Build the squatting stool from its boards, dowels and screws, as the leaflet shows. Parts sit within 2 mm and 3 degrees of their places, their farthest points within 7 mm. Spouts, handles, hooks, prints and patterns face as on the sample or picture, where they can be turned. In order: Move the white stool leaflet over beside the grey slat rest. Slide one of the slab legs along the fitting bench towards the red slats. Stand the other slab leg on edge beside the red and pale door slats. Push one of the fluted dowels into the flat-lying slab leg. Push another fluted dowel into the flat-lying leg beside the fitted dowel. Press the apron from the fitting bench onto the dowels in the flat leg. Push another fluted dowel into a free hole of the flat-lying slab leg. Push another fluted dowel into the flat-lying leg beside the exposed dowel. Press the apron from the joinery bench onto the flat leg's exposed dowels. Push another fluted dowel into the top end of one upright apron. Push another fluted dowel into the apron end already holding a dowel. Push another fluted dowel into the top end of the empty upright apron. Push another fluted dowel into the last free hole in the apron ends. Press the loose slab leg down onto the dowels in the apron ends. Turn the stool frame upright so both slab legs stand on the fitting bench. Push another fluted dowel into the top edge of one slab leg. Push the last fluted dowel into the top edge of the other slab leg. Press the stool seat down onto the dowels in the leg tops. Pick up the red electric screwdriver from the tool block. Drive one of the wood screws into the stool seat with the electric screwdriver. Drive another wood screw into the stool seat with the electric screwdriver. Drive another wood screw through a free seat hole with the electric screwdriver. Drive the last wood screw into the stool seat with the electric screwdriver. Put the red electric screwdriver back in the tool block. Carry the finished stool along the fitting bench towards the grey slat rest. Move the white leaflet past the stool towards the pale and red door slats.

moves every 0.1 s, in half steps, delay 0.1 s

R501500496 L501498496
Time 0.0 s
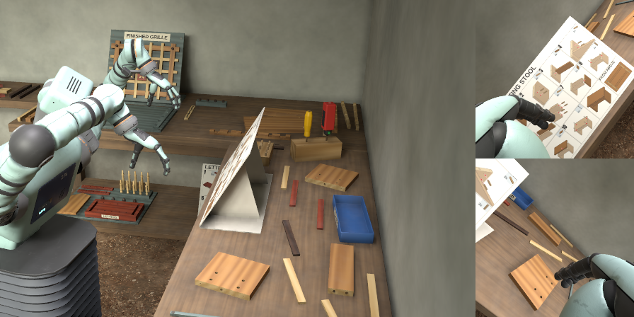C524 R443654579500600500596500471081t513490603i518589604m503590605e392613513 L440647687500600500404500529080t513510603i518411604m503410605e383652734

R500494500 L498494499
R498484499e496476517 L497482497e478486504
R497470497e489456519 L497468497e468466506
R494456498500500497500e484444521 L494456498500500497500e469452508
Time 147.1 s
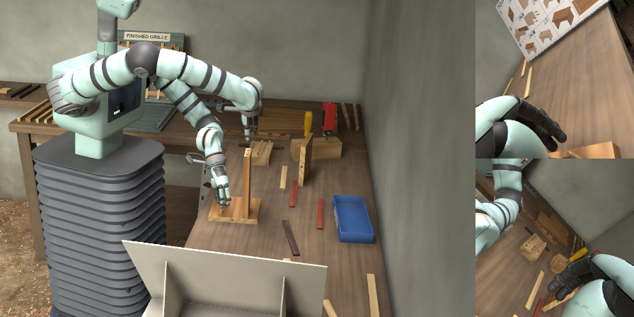C524 R511651636503599512525488596045t513510604i518568606m504567605e439585597 L490706628504600493457508590018t513476605i518446606m503445605e476680725

L510494482
L505498488
L501506496
L500514500
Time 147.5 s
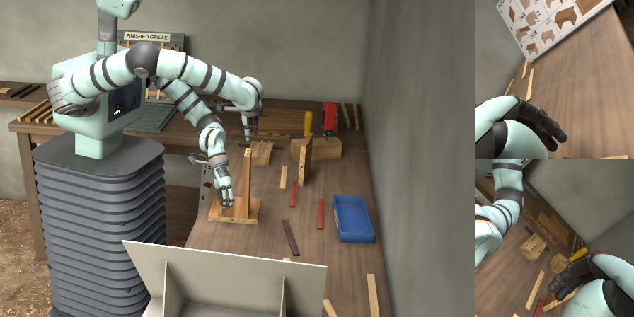C524 R511651636503599512525488596045t513510604i518568606m504567605e439585597 L492706625503600493457508590018t512476605i518446606m503445605e477678721

L497520503
L496526505
L496530505
L498532506t501502501
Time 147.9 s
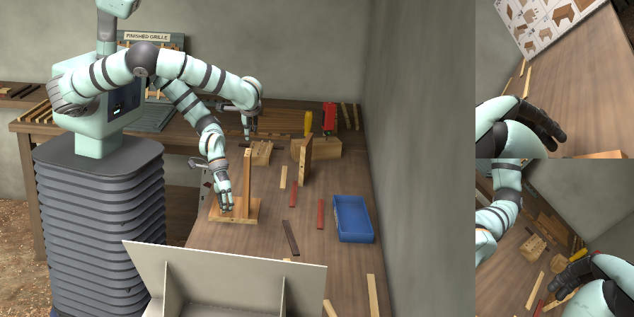C524 R511651636503599511525488596045t513510604i518568606m504567605e439585597 L491709625504600493457508590016t512474604i518446606m503445605e476679722

L500530503
Lt502506502
Lt502508503
L501528498500500500500t503509503
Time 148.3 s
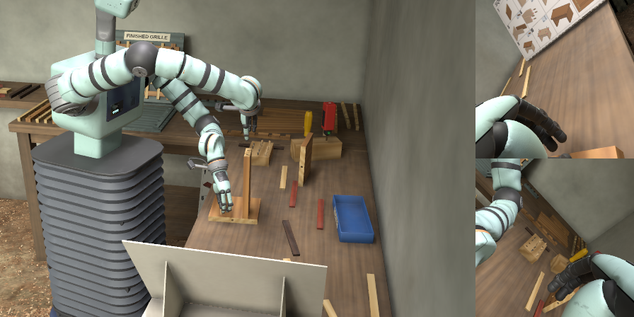C524 R511651637503599511525488596045t513510604i518568606m504567605e440585597 L491710626503600493457508590013t512471603i518446606m503445605e476680722

L501526498t503509503
L501516498t503510503
L501500498t503511503
L502468504
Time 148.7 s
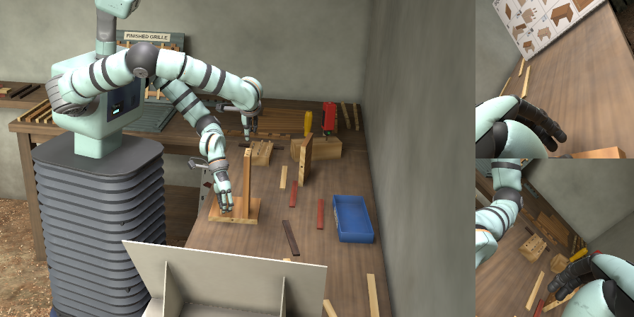C524 R511651636503599511525488596045t513510604i518568606m504567605e440586597 L492710625503600493457507590014t513473603i518446606m503445605e477679722

L498438517t502510502
L495444554t499499500
L495470591500500500500t498495499
L497488606502500501500t498494499
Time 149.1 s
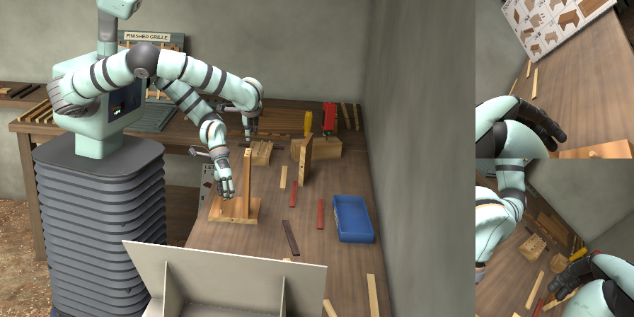C524 R511651636503599512525488596045t513510604i518568606m504567605e439585597 L492700633504600493457508590023t514481606i518446606m503445605e479678726

L497494606
L499496605
L499496605503500503500
L502494605
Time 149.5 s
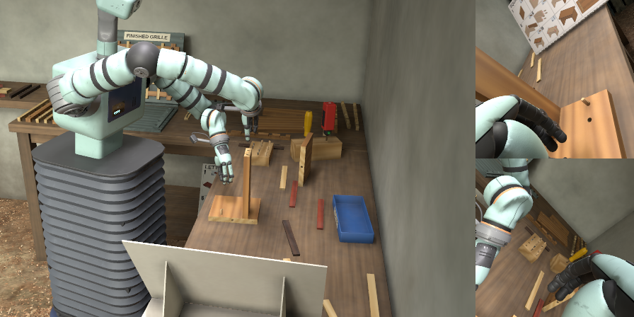C524 R511651636503599512525488596045t513510604i518568606m504567605e439585597 L492699657503600493457508590018t513476605i518446606m503445605e477679749

L506494606504500501500
L514496605
L524496603
L532498600
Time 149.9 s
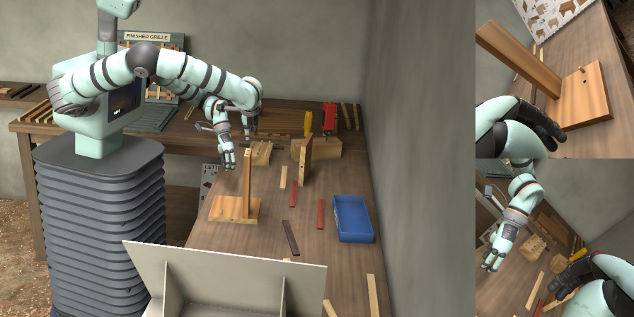C524 R511651636503599512525488596045t513510604i518568606m504567605e439585597 L494698680502600495457506590018t513476605i518446606m503445605e473671772

L539498595503500503500
L549496590e477440563
L557496587503500500500e478446550
L561498582e484452537
